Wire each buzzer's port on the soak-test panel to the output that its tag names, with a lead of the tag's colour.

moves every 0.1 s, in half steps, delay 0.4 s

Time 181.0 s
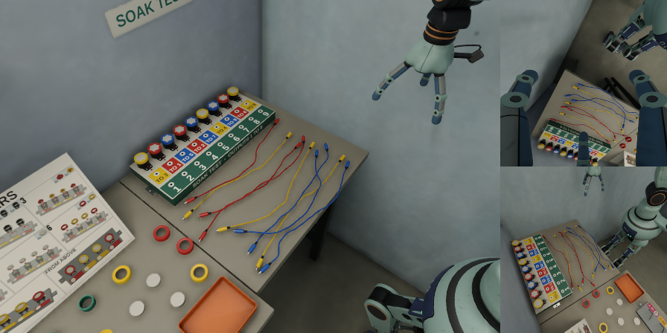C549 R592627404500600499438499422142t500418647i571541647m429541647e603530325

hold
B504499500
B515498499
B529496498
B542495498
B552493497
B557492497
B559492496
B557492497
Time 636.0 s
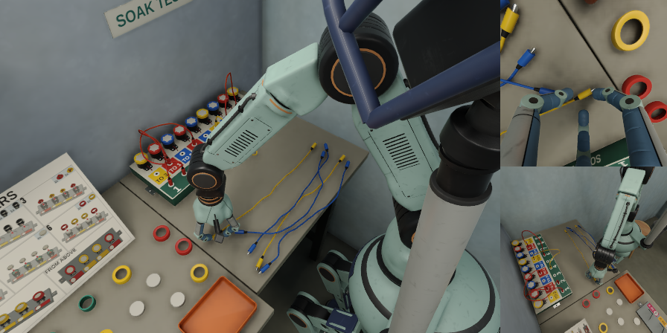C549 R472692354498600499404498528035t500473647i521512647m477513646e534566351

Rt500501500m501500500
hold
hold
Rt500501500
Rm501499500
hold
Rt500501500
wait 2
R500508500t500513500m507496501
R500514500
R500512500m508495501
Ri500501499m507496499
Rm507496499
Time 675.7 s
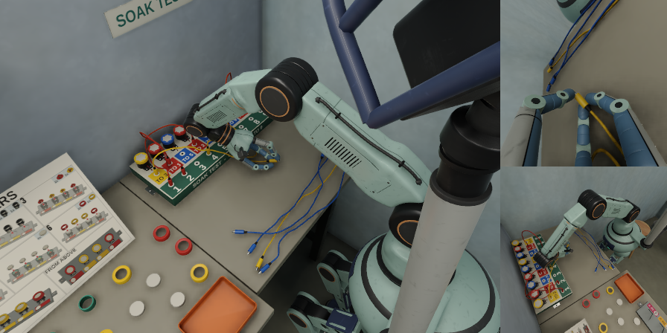C549 R511693414583554485446584510015t500477647i509507647m489506647e515604384

Rt500511499m503499499
Rt500512498i500499500
Rt500510497i497502500m502498499
Rt500506497i495504501
Rt500500496i491505500m501494498
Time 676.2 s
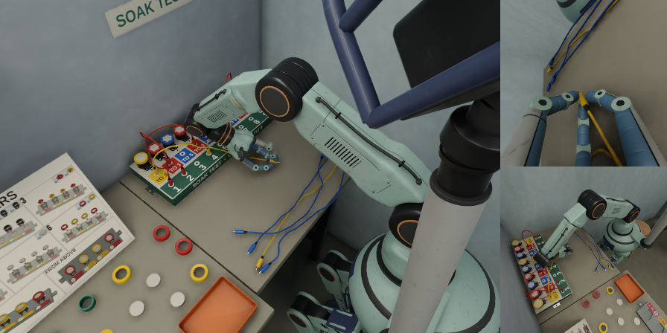C549 R511693414583555485446584510011t500484647i513504646m490506647e515604384

Rt500494497i489505500m501492498
Rt500492497i487503498m502491497
Rt500495502i499497498m502502500
Rt500499503i504493498m505507500
Ri511490498m507512500
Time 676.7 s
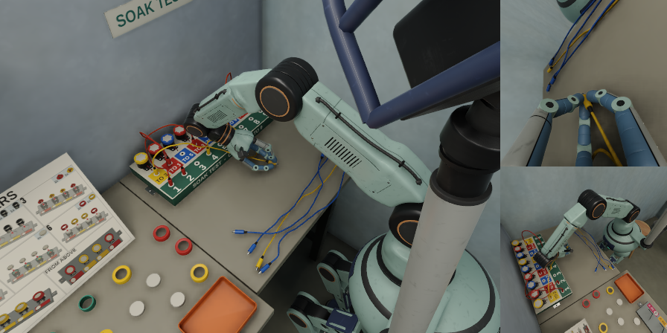C549 R511693414583555485446584510007t500492646i513507648m489507647e515604384

Ri509490497m508512499
Ri503492496m507510498
Ri496501499m501499500
Rt500505500i492507501m499490501
R500500500
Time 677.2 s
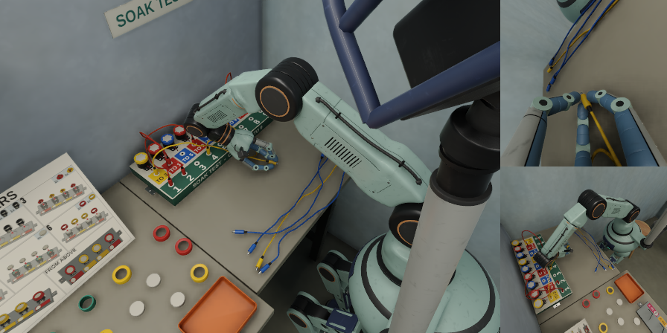C549 R511693414583555485446584510011t500486646i514505648m490507647e515604384

R500498500t500505500i495503501m501492500
Rt500505500i495502501m503496500
Rt500505500i496501501
Ri496500501
R500498500i495499500
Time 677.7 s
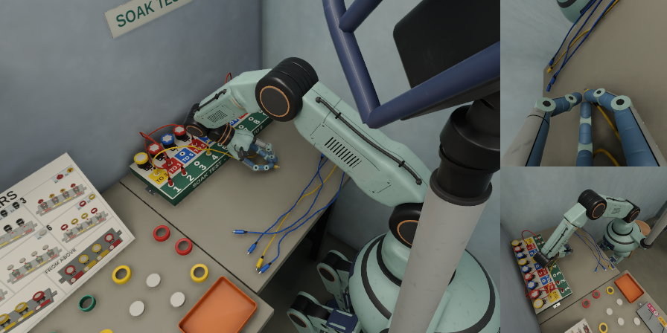C549 R511693414583554485446584510005t500490647i512502646m493506647e515604384

R500494500t500505497i496500498m506496496
R502488501t500506497i494499497m507495496
R502480501t500506497
R500474500i494498497
R500472500
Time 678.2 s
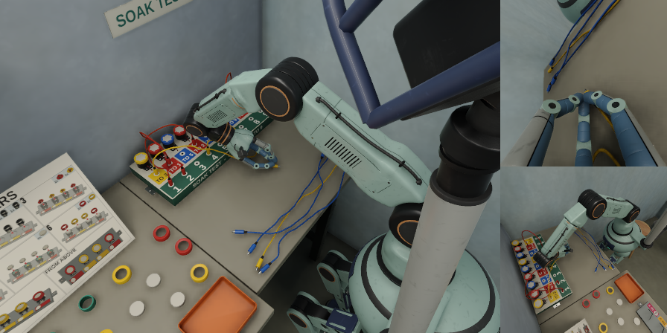C549 R511693414583554485446584510000t500493648i508503647m494504648e515604384

R500474500
R500476500
R500484500
R500492500
R500496500m506496496
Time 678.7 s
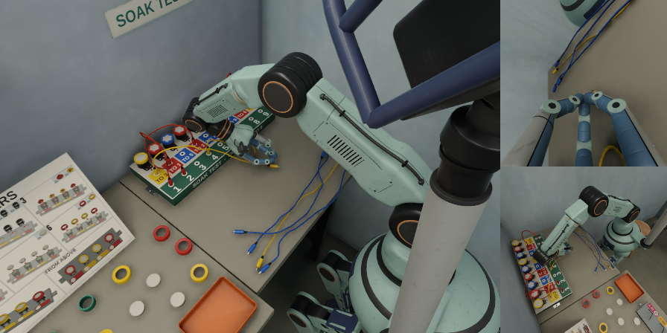C549 R511687414582555485446584510000t500493647i508503647m495504648e517600383

hold
Ri495498497
hold
hold
Rt500505497
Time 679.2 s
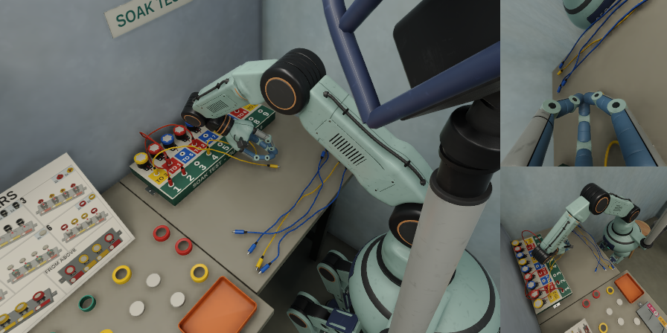C549 R511683414582555485446584510000t500493647i508503647m495505648e518598383

hold
hold
Rt500496499i505504500m494502500
Rt500492499m493503500
Rt500492499i506504500m493503500
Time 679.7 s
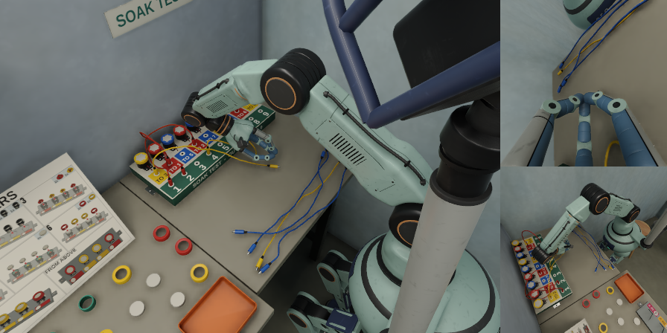C549 R511683414583555485446584510000t500494647i508504647m495505648e517598382

Rt500491499i506504499m493503499
Rt500489500i506503499m494503499
Rt500490501i507504500m494503499
Ri508505501m493504500
Rm492504500
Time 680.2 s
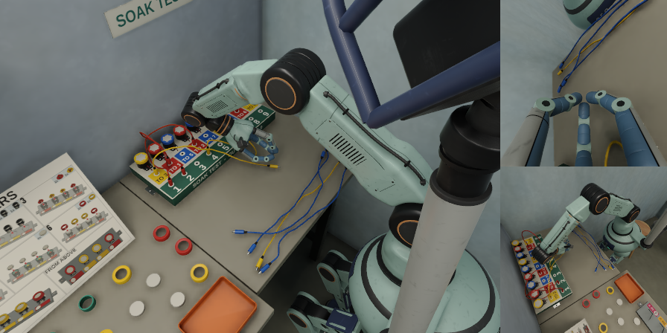C549 R511683414583555485446584510010t500487646i512507646m490507647e517598383

hold
hold
hold
hold
R500498500501500509500
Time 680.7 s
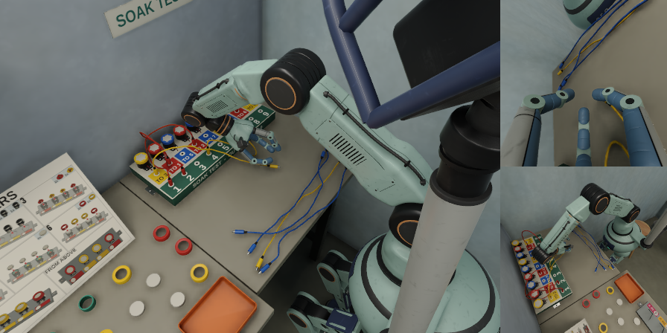C549 R511683414583555485446584510032t500476647i521512646m481511646e517598383

R500498500504500518500
R502498501505500527500
R503498503505500534500
R502496505505500535500
R502496505507500536500
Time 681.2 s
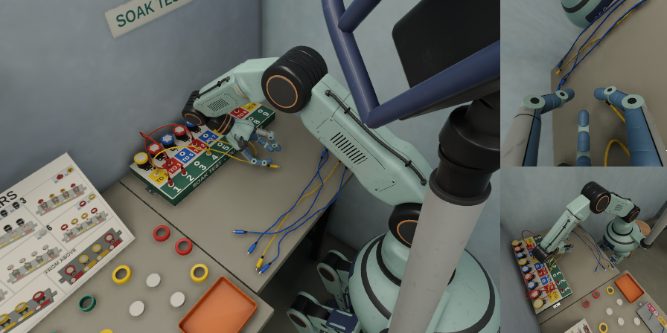C549 R511683414580558486443581510036t500475647i523513647m477513646e518597382

R502498505507500534500
R502498505507500534500
R504498508507500536500
R504498508505500535500
R502498505505500535500
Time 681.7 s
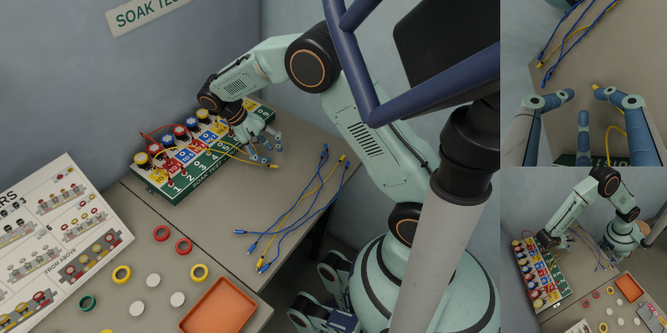C549 R511683415559580490421559514036t500475647i523513647m477513646e528583378

R502500505505500534500
R504500506505500534500
R504500506505500534500
R505500504507500530500
R503500503505500523500
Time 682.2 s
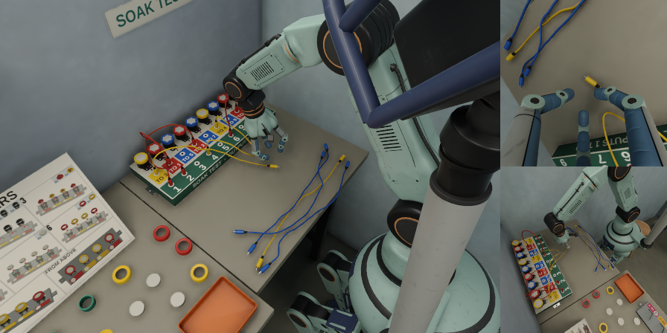C549 R511684417529596495406530517036t500475647i523513647m477513646e541570373

R501498503502500513500
R499500502
hold
hold
hold
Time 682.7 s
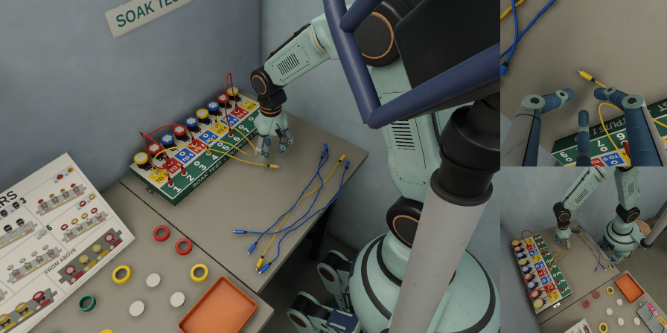C549 R511684418504600500402504518036t500475647i523513647m477513646e550563368

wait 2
Ri510505501m490506501
Ri513507503m487508503
Ri513507503m487508503
Ri512507501m488507501
Ri510506500m490506500
Ri509505499m491505499
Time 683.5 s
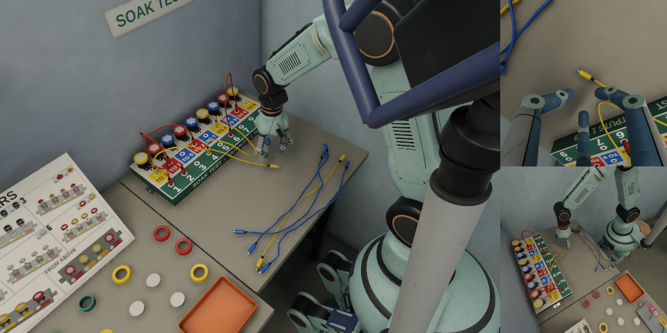C549 R511684418502600500402502518042t500475647i527515647m473515647e551563368

Ri509505499m491505499
Ri508505498m491505498
Ri507505498
hold
hold
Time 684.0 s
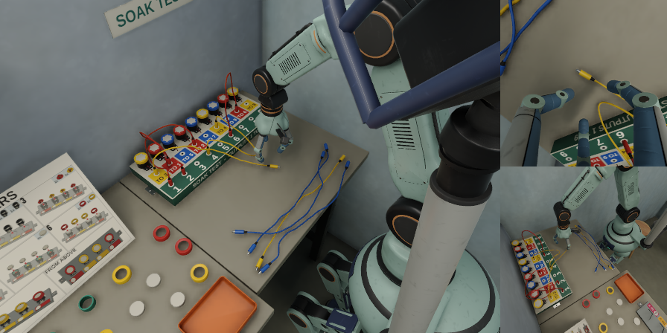C549 R511684418502600500402502518067t500475647i543525649m457525648e551563368

Ri487492500m513492500
Ri487492500m513493500
Ri488493500m512493500
Ri490494500m510494500
Ri491495500m509495500
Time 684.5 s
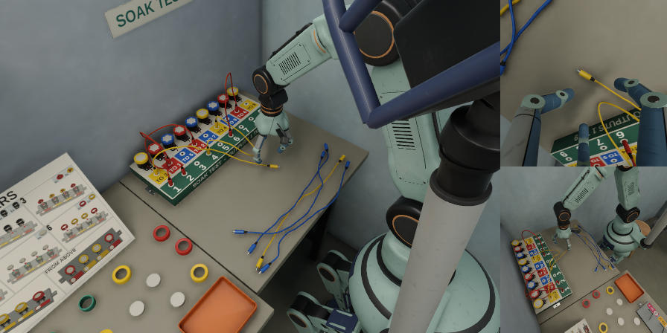C549 R511684418502600500402502518079t500475647i551530647m449530647e551563368

Ri491495500m509495500
Ri491495500m509495500
Ri491495500m509495500
hold
hold
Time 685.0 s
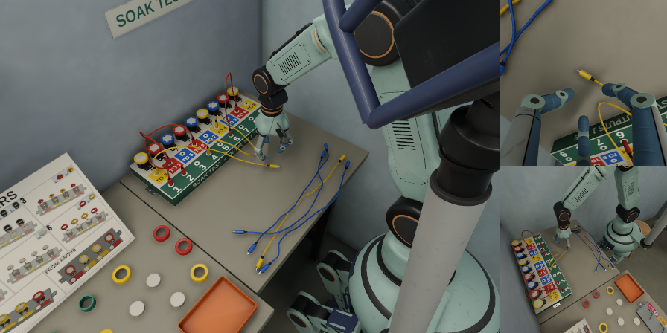C549 R511684418502600500402502518052t500475647i533519647m467519647e551563368

hold
hold
R502504494
R503512486
R503520478
R504526476
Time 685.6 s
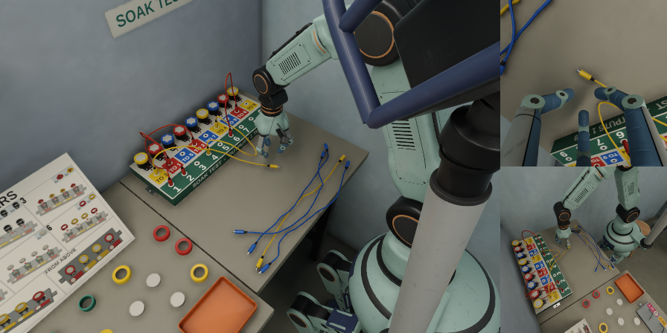C549 R511684418502600500402502518037t500475647i523514647m476514647e551563368

R503530478
R501530484500502500500
R501522492
R501512498
hold
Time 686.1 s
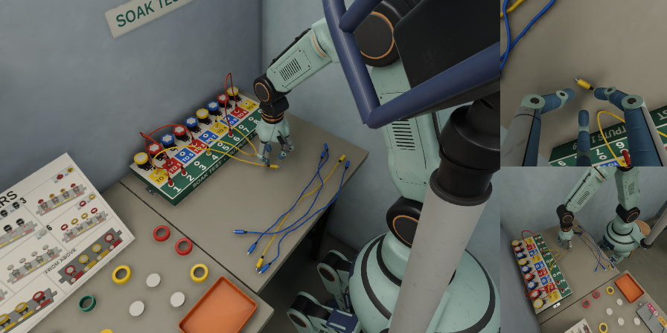C549 R512688414503600500402503518037t500475647i523514647m477514647e550563368

R500502500
hold
hold
Ri499499500m501499500
hold
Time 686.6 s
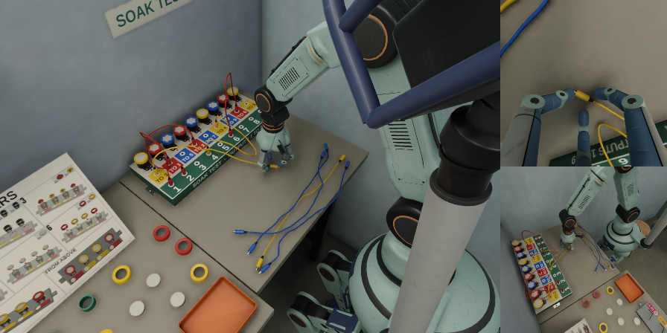C549 R512693412503600500402503519037t500475647i523514647m477514647e549564369

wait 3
Rm501500500
Ri499500500
hold
Rm501499500
Ri499499500
hold
hold
R500508500i492495501m508495501
R500514500
R500512500i491495500m509495500
Ri493496499m507496499
Rt500501500i492496498m507496498
Ri492495497
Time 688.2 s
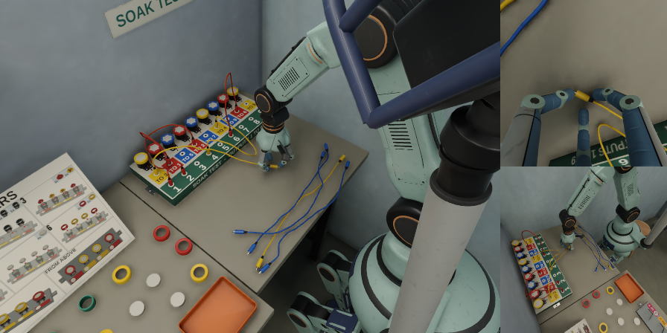C549 R512694412503600500402503519031t500475647i520512647m480512647e548565370

Ri491495496m504498498
Ri492495495m505498497
Rt500502499m506499496
Rt500503499i494497495m507499496
Rt500504499i495498496m508500496
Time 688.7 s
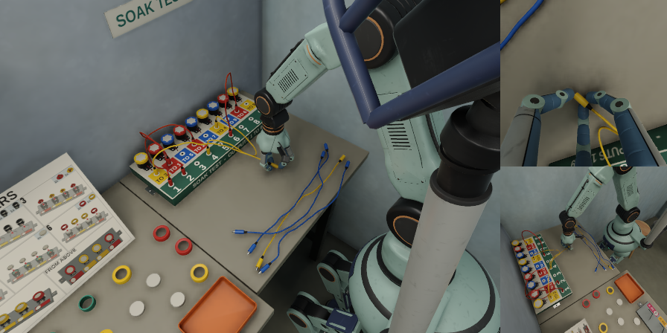C549 R512695412503600500402503519017t500475647i510506647m489506647e548565370

Ri496499497m508501497
hold
hold
hold
R498500499498500495500
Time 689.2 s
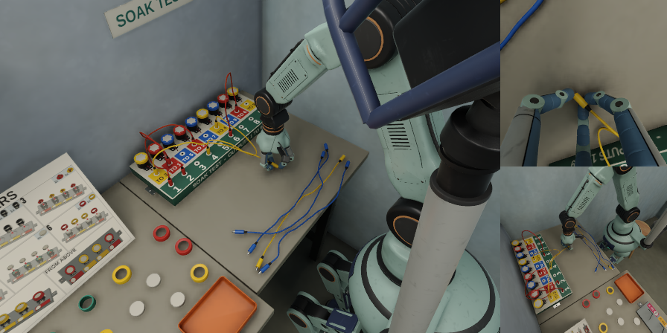C549 R512695412503600500402503519016t500475647i509505645m490505646e548565370

R497500501498500487500
R495500502495500477500
R496498501494500468500t500498500i499500501m498498501
R496496501493500464500i498499502m497496502
R493498502494500462500t500497500i496498501m497495502
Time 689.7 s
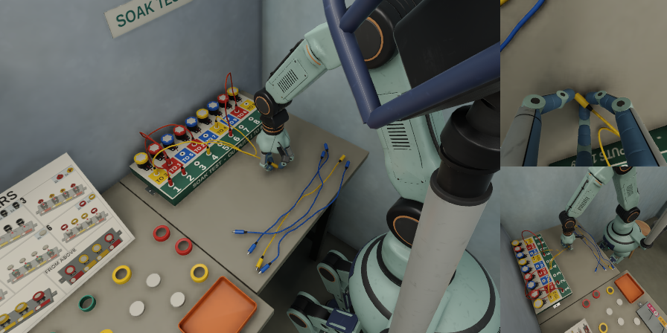C549 R512695412504600499402504519016t500476646i511506646m491507646e547566370

R493498502494500462500t500499500i496498501
R494500500494500462500t500501499i496498499m503498499
R496500501492500461500t500504499i498499498m507501498
R496500501492500461500t500507499i501501498m510504496
R495502502492500461500t500508499i505503499m510506496
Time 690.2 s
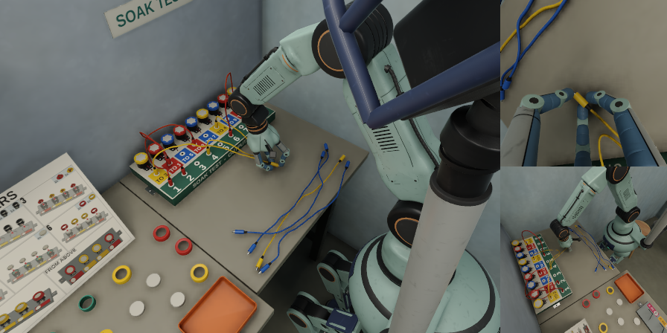C549 R512694412533594494407533518018t500474647i510506648m487504648e537573375

R494502500494500462500t500508499i505504499m508507496
R494502500493500464500i501502498m505504496
R494502500493500466500t500501499i496499497m500498497
R497502501496500473500
R500502500498500482500
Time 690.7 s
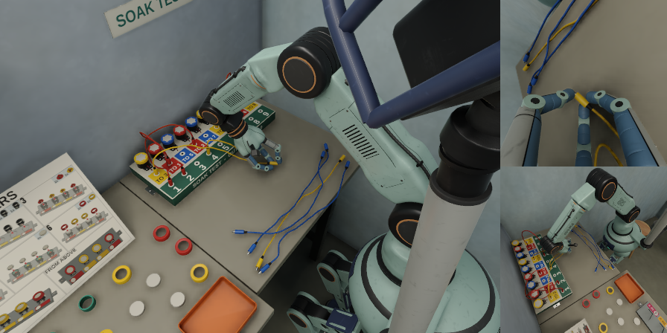C549 R511693412564576488425565514016t500477646i512507648m492508647e524588380

R500502500499500491500
hold
hold
Rt500508501i496497502m498494503
Rt500510501i493494500m499489501
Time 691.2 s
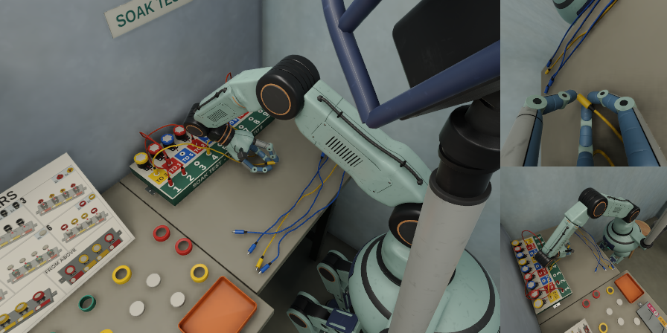C549 R510693412582555485446583511016t500479646i513508645m493509644e515603384

Rt500510501i493494500m500485500
Ri493493499m500488500
Ri494494498m501493500
Ri497495497m504502500
Ri501497497m507510498
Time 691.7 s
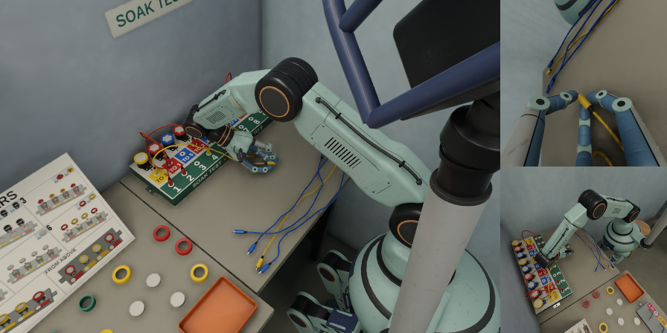C549 R510693413582555485446584511012t500483647i511507647m490506646e515604384

hold
hold
Ri499501499m500503499
Ri497501499m499501499
Ri495500498m498500498
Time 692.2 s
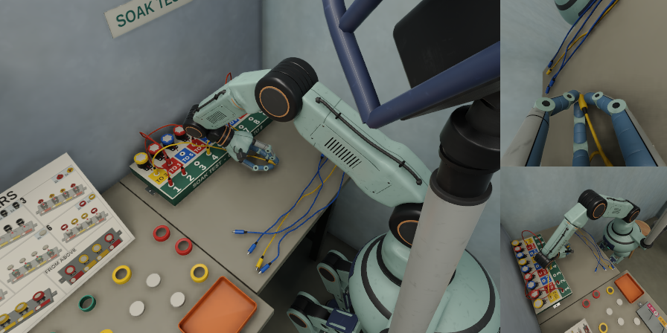C549 R510693412582555485446584511009t500484649i509505647m488501648e515604384

Ri494498498m499498499
Rt500507497i496495498m504497498
R500498500t500515492i488490492m515492492
Rt500522487i480485484m524488484
R500494500t500523486i476483481m526487482
